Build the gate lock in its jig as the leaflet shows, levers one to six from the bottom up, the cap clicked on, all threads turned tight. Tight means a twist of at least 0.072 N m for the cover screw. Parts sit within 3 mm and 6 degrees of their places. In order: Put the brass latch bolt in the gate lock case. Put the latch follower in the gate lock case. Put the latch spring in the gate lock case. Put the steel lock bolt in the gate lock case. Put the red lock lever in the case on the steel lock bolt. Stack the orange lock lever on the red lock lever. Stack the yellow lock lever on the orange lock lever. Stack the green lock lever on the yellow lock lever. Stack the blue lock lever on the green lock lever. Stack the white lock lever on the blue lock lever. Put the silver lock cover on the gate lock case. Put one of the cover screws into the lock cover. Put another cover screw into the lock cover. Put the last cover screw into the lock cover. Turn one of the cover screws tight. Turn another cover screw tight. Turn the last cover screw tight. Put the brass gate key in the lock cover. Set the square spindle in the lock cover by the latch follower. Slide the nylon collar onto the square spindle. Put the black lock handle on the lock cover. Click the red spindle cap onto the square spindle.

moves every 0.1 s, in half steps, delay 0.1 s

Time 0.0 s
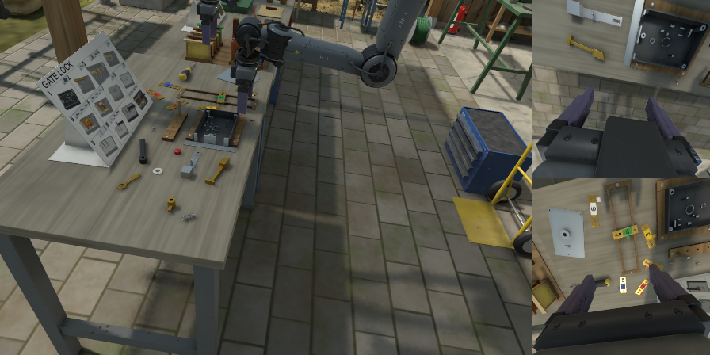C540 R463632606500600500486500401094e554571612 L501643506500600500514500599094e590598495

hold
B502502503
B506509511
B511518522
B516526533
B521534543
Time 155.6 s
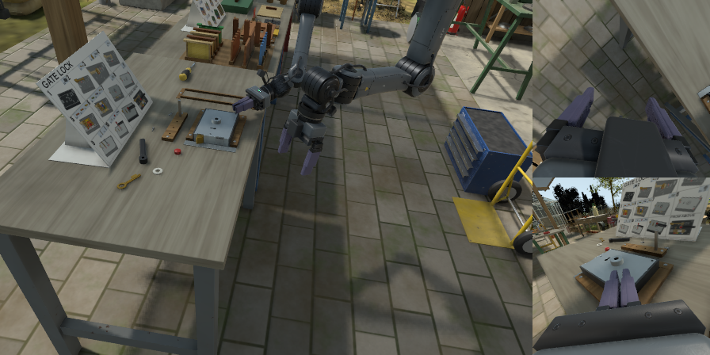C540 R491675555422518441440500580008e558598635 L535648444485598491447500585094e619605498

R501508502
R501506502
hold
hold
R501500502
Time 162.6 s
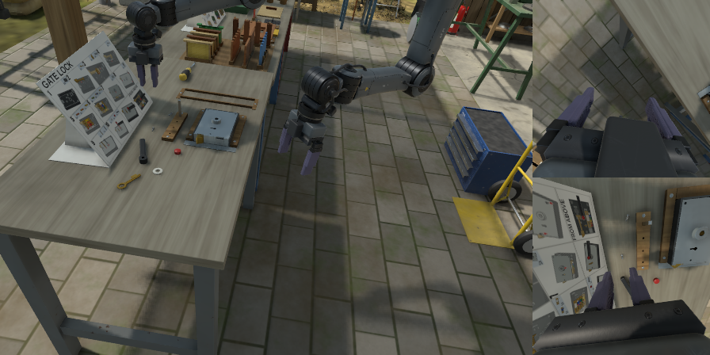C540 R421648536500600500600500496030e499578579 L536648444485598491447500585094e619605498

hold
hold
R500508500e502508499 L500508500e500508500
R500520500e502520499 L500520500e500520500
R502532499e500534500 L501532502e500532500
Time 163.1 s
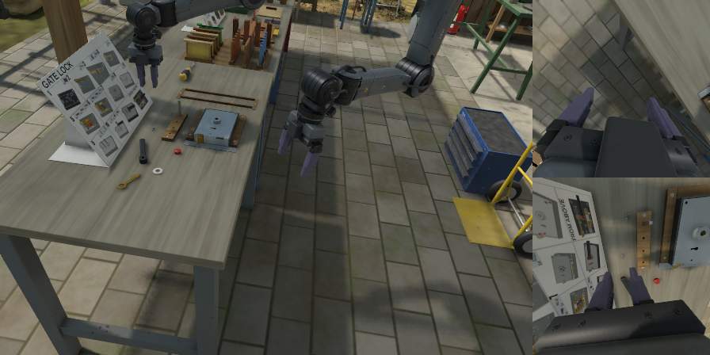C540 R420650536500600500600500496030e498579578 L535650444485598491447500585094e619605498

R500542500e500540500 L501542502e500540500
R500552500e497540500 L500552500e500542500
R500550500e497540500 L500550500e500540500
R500542500e500540500 L500542500e500540500
R500540500e500540500 L500538500e500540500
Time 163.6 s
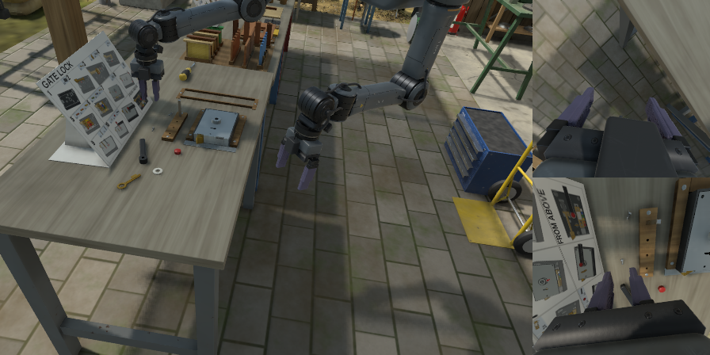C540 R421662536500600500600500496030e498589578 L536662444485598491447500585094e619616498

R500540500e500540500 L500538500e500540500
R500540500e500542500 L500540500e500540500
R500538500e501542502 L500540500e500540500
R500540500e500542500 L500540500e500540500
R500540500e500540500 L500540500e500540500
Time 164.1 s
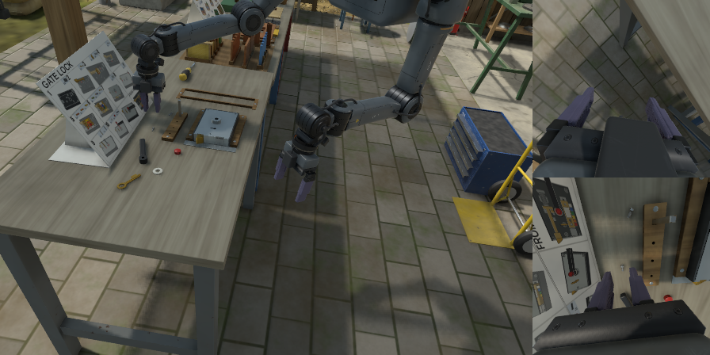C540 R421673536500600500600500496030e498600578 L535673444485598491447500585094e619627498

R500540500e500540500 L500540500e500540500
R500538500e500540500 L500538500e500540500
R500534500e501542502 L500534500e500540500
R500524500e503542500 L500524500e499538498
R500512500e503524500 L500510500e499522498
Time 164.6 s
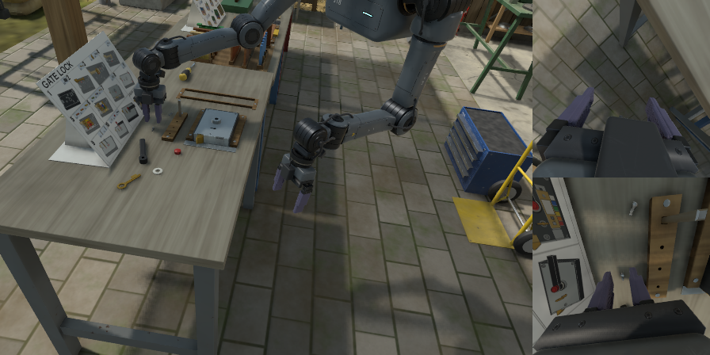C540 R421684536500600500600500496030e498611578 L536684444485598491447500585094e619638498

hold
L499500498
hold
hold
hold
hold
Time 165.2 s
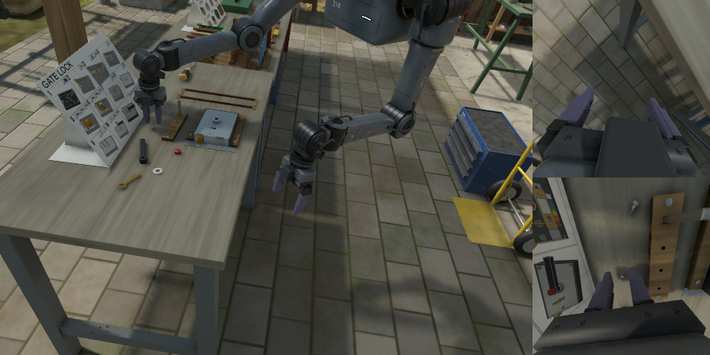C540 R421684536500600500600500496030e499614578 L536684444485598491447500585094e619641498

hold
R501508502501506502500
R503518503501512502500
R503528503500510500500
R500530503
R498518501
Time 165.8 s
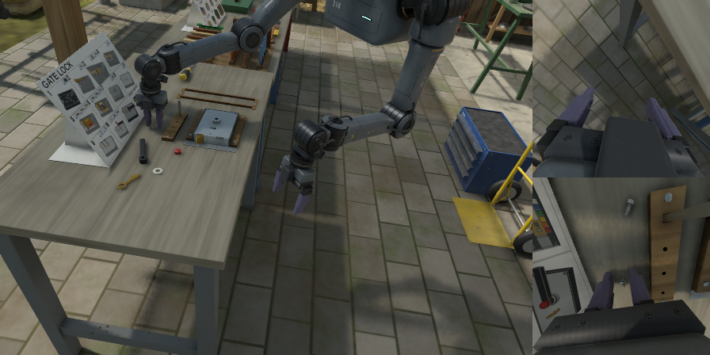C540 R421689536500600500599500490030e499614578 L536684444485598491447500585094e619641498

hold
hold
R500500500500500500470
hold
hold
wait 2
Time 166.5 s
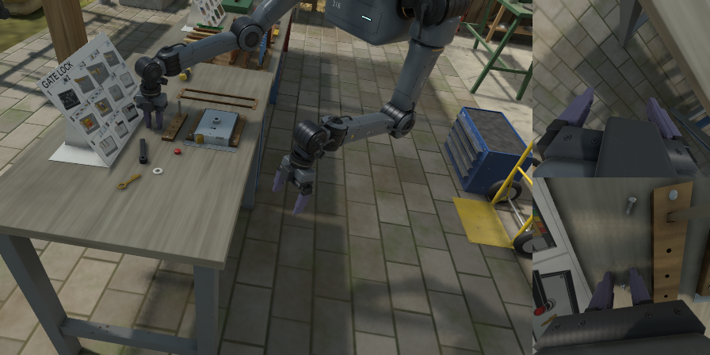C540 R421690537499600500600501490022e498614578 L536684444485598491447500585094e619641498

hold
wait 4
R500498500 L500498500
R500486500e499484498 L500486500e500486500
R500470500e499466498 L500470500e500468500
R499456498e500458500 L499458498e500458500
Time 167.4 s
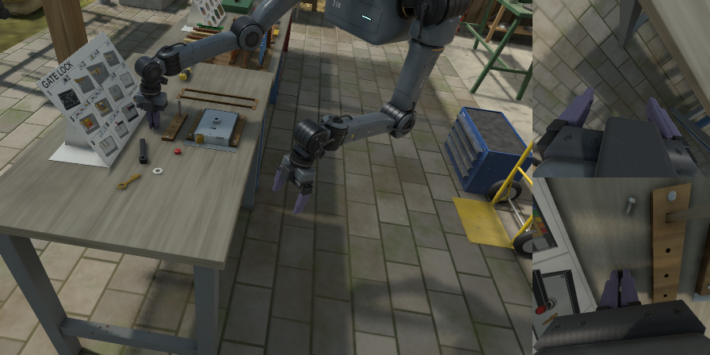C540 R421689537500600500600500490008e498613578 L536683444485598491447500585094e619640498

R500450500e503460500 L500450500e499458498
R501452502e503460500 L500450500e499458498
R503456500e500458500 L500454500e500458500
R502456499e499456498 L500458500e500458500
R500458500e499456498 L500460500e500458500
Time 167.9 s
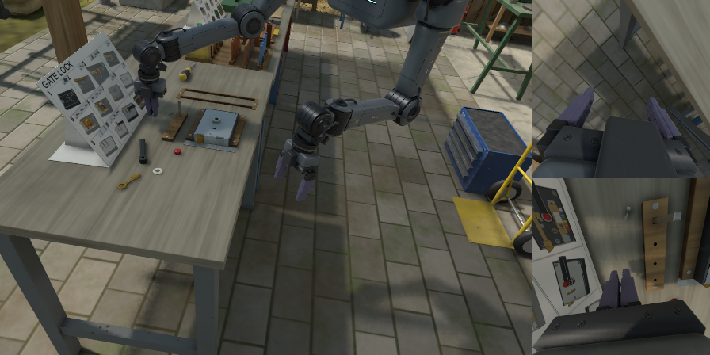C540 R421676536499600500599501490008e499601578 L535670444485598491447500585094e619628498

R500458500e499456498 L500460500e500458500
R500458500e499456498 L500458500e500458500
R500462500e499454498 L500462500e500458500
R500476500e496458498 L500476500e501464502
Re496478498
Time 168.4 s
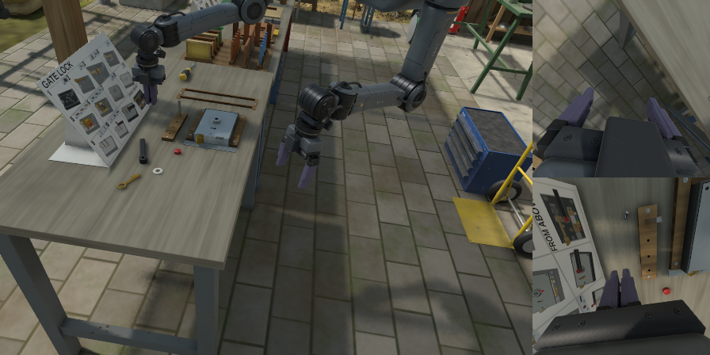C540 R421664536500600500600501490008e498589578 L535658444485598491447500585094e619616498

hold
hold
hold
L500498500
R501498502500498500500 L500498500
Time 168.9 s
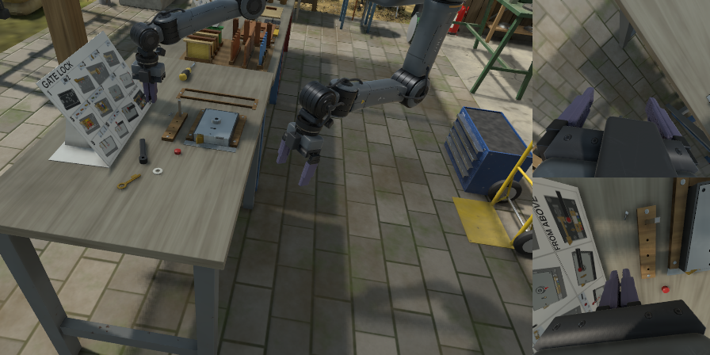C540 R421663536499600500600501490008e498586578 L536657444485598491447500585094e619613498

R506492500497490503500
R513486502492480507500
R524490506486466512500
R533496511482452519500
R537498512481446524500
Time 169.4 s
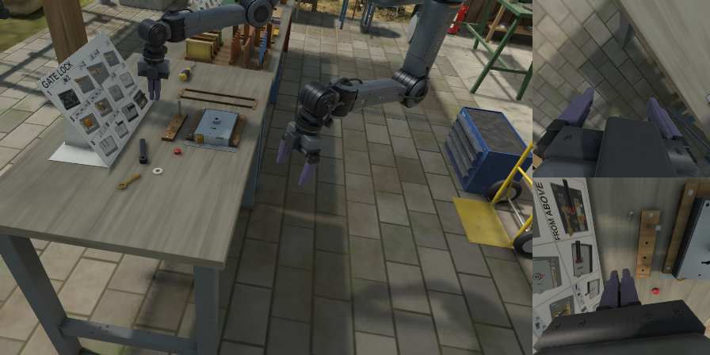C540 R425661537493599492599508510008e505594582 L535657444485598491447500585094e619613498

R537498512483444529500
R537498512485442532500
R537498512486442533500e565536550
R537498512488446535500
R539498511490448538500
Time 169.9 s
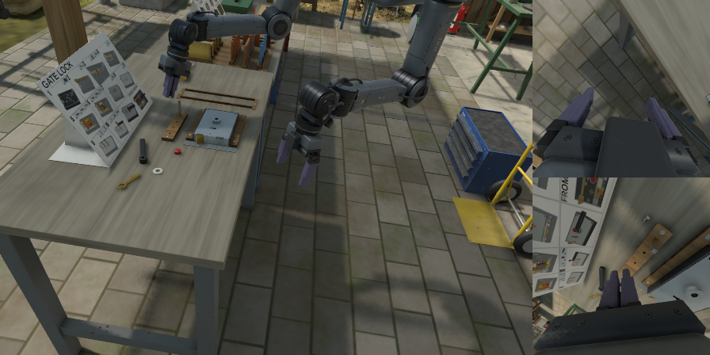C540 R435660541475592469574539556008e524607596 L536657444485598491447500585094e619613498

R539496514493448541500
R540496513494450545500e552508593
R540496513496452546500e555500590
R540494513497454548500e552492587
R539494514499456551500e551486580
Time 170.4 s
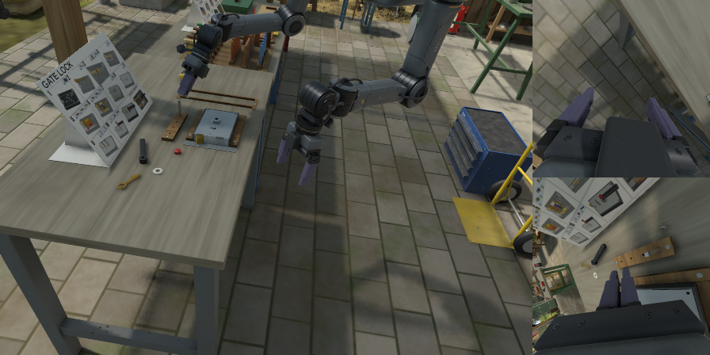C540 R446659544460576449519561577008e539610619 L536657444485598491447500585094e619614498

R539494514501460552500e550484573
R539494514501462555500e551482564
R540494515503464558500
R540494515506468559500
R540492515507472560500
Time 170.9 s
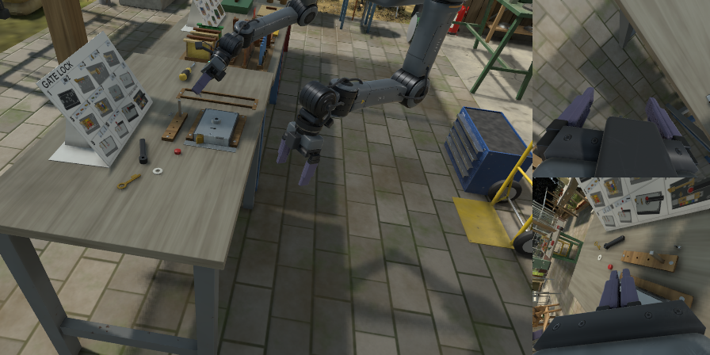C540 R457657548448553433459553574008e552606639 L536657444485598491447500585094e619614498

R540492515507474563500
R542496514507476563500
R540508515509480562500
R537526515509486559500
R526552509505492539500e483504496
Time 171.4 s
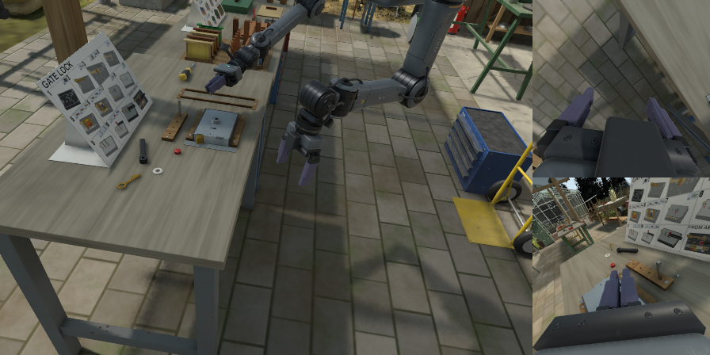C540 R469658553441525424424511563008e560601648 L535657444485598491447500585094e619614498

R513568502502496517500e461508489
R500558500e461508486
R500540500501500502500e474506488
R501522502e488504495
hold
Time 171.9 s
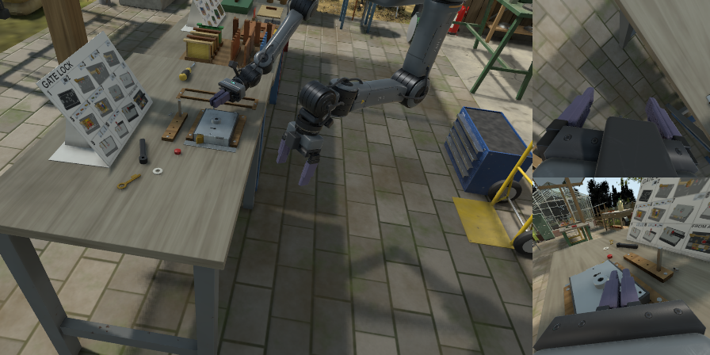C540 R471672554440518423421499561008e553602645 L535657444485598491447500585094e619614498

hold
hold
hold
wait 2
R488502508
R476506518
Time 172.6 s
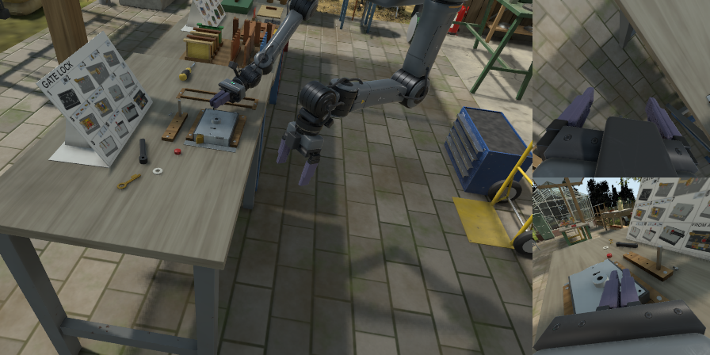C540 R471672554440519423421500561008e553603645 L536657444485598491447500585094e619614498

R470506521
R476504518
R488502511
R495502504
R497504500
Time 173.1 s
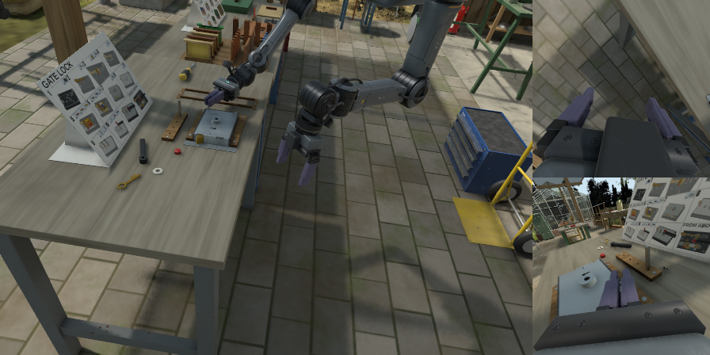C540 R466673558440519422421500561008e549602645 L535657444485598491447500585094e619614498

R499508498
R500510500
R500508500
hold
R502502499
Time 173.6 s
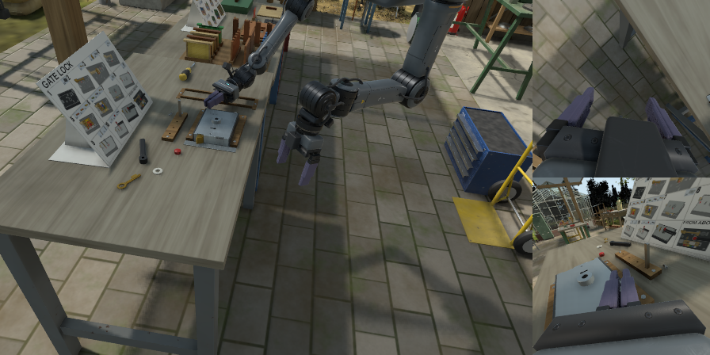C540 R465675558440519423421500562008e549603644 L536657444485598491447500585094e619614498

hold
hold
hold
R498504501
R501508502
hold
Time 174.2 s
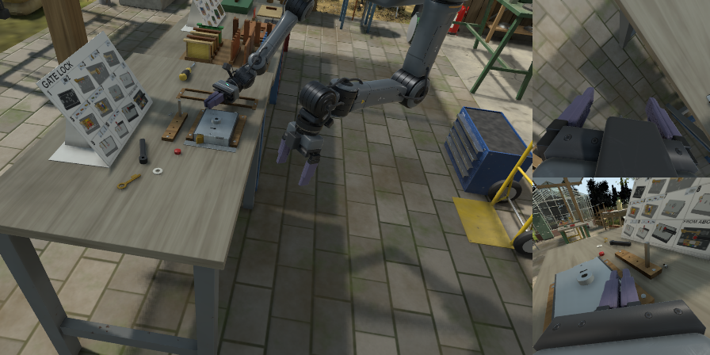C540 R465676558440519423421500561008e549603643 L536657444485598491447500585094e619614498

R500502500
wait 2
R500502500
R500504500
R500504500
R500502500500500500512
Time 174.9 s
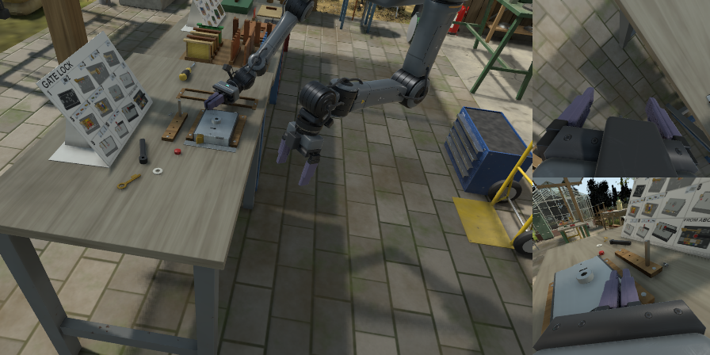C540 R465677558440519423421500562008e548604643 L536657444485598491447500585094e619614498

hold
hold
hold
hold
hold
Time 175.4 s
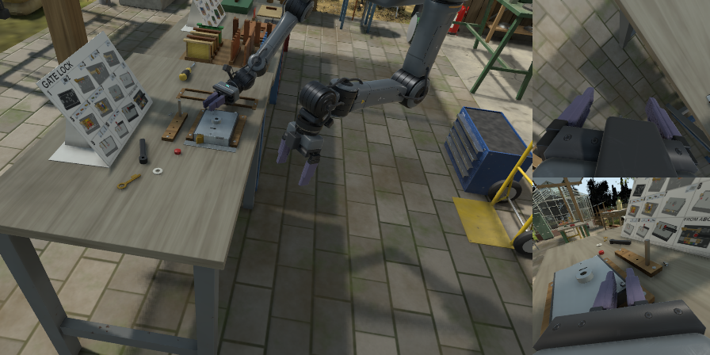C540 R465677558440519423421500562020e548604643 L536657444485598491447500585094e619614498

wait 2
R500480500
R500460500
R500438503
R498422501499500496508
R492424499493504477500e513472542
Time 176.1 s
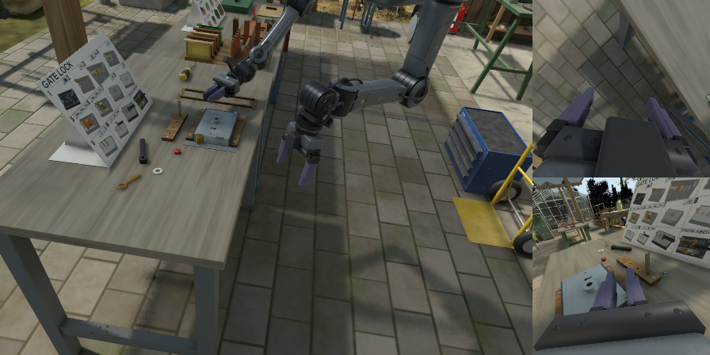C540 R465667558440519423421500562020e550601648 L536657444485598491447500585094e619614498

R485440498489510457500
R479468497485514447500
R475492498484518442500
R475502498484522439500
R476504497484524439500
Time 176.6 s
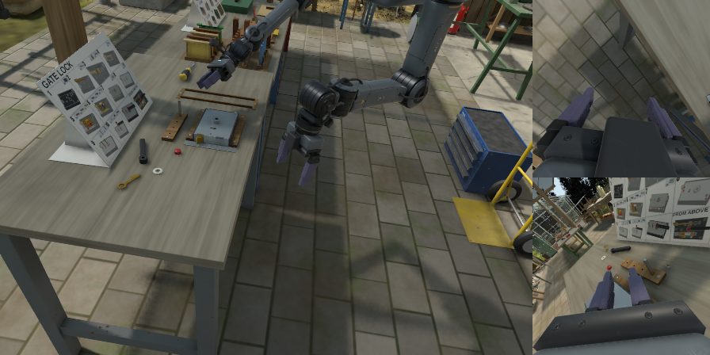C540 R460656558443537427439540568029e550596655 L535657444485598491447500585094e619614498

R477506499485528441500
R477506499487530442500
R479506500487532442500
R476504500488534444500
R477506499489536445500e480520465
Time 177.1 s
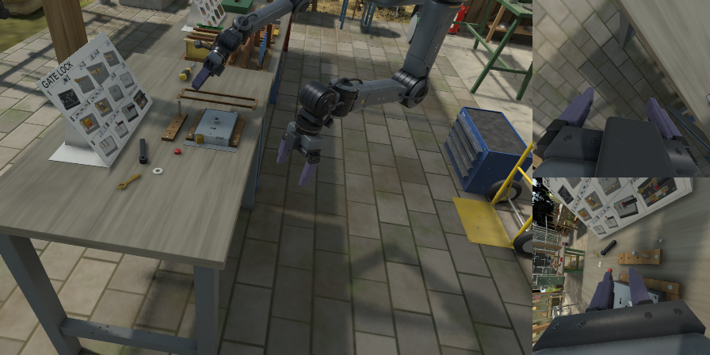C540 R454658558450558436491571570029e546599650 L536657444485598491447500585094e619614498

R479506500491540447500
R479506500492542448500
R477504501492544451500
R477504501493546453500
R479504500496548453500
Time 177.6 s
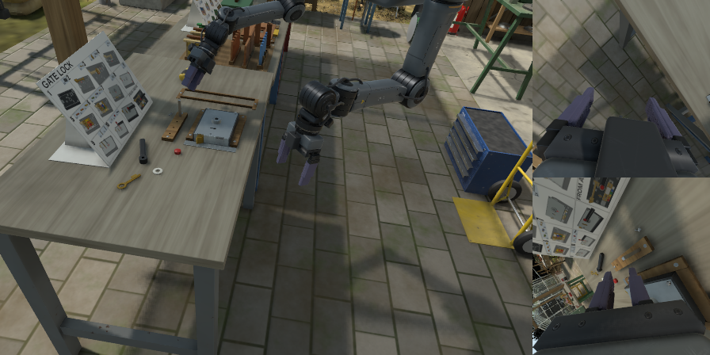C540 R448659558459575448551566555029e539604640 L535657444485598491447500585094e619614498

R479504500497550454500
R479504500499550456500e465514430
R479504500501552459500e465510424
R479502500501554462500e464506425
R479502503502556463500e464500425
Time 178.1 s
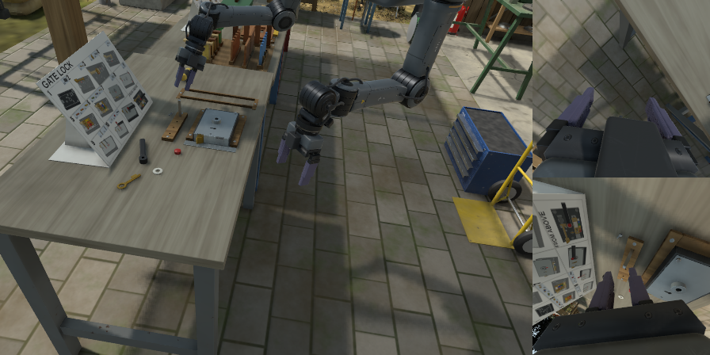C540 R442660558472589464591537518029e530607622 L536657444485598491447500585094e619614498

R479502503507556465500e463496424
R479502500509558468500e464492425
R479502500509560471500
R480502502510560472500
R480502502512560474500
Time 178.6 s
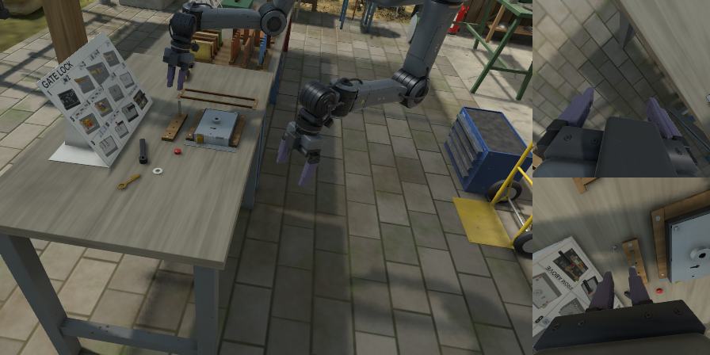C540 R436661558485597481594508466029e520606602 L536657444485598491447500585094e619614498

R479504503514560477500
R480512504515560481500
R483534502514550485500
R487554501512538489500
R493554504507522496500
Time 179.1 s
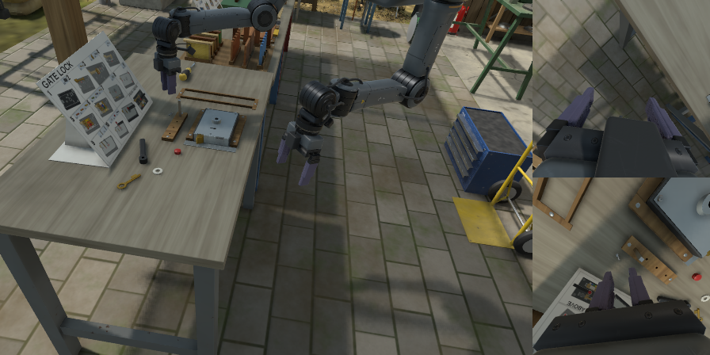C540 R431666559499600498564499423029e510600594 L535657444485598491447500585094e619614498

R497542503
R501522502500500500500
R500506500
hold
hold
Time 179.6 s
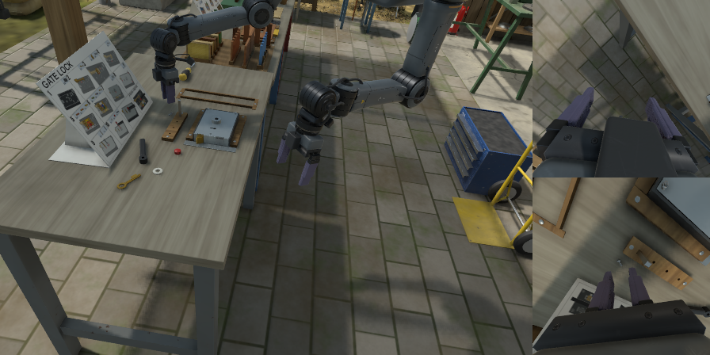C540 R430674559500600500559500419028e507598595 L535657444485598491447500585094e619614498

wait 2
R500504500 L500504500
R500518500e500518500 L500518500e500518500
R500532500e500536500 L500534500e500536500
R503538500e500544500 L501540502e500542500
R500532500e500536500 L500532500e500536500
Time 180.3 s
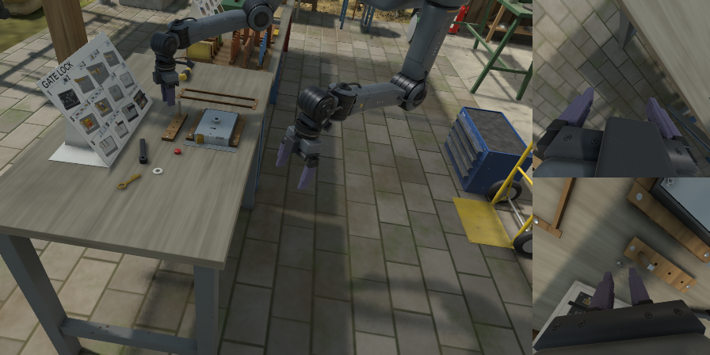C540 R430678559500600500559500419028e507602595 L535662444485598491447500585094e619617498

R499522498e500522500 L500520500e500522500
hold
R500500500
hold
hold
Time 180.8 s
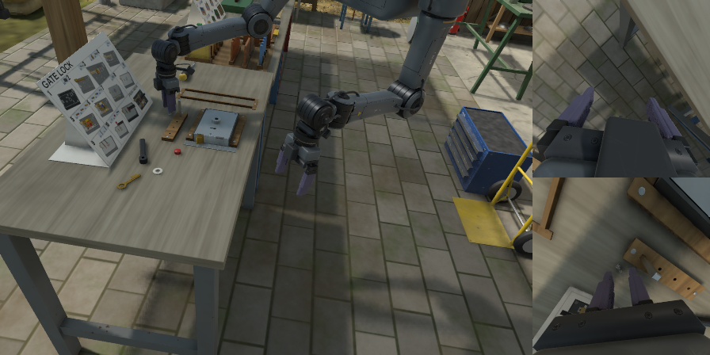C540 R431683559500600500559500419028e507607595 L535666444485598491447500585094e619623498

hold
hold
hold
hold
R500500500500500500484
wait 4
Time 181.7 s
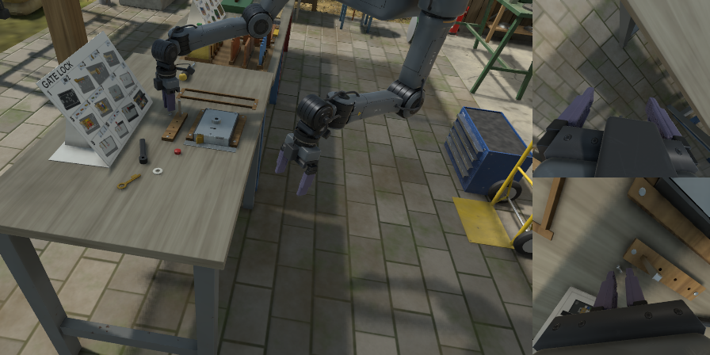C540 R431683559500600500559500419013e507607595 L536666444485598491447500585094e619623498

hold
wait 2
R500502500500492500500
R500504500500482500500
R498504501500476500500
R498506501500472500500
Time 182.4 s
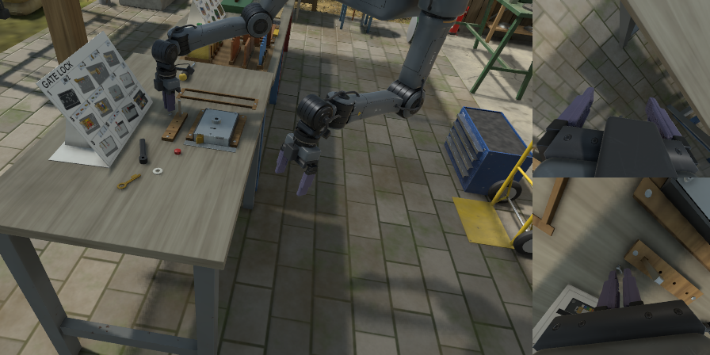C540 R431683559500600500566500425013e506607596 L536666444485598491447500585094e619623498

R500514503500474500500
R500520503498480501500
R501526502500488500500
R500528500500496500500
R499518498
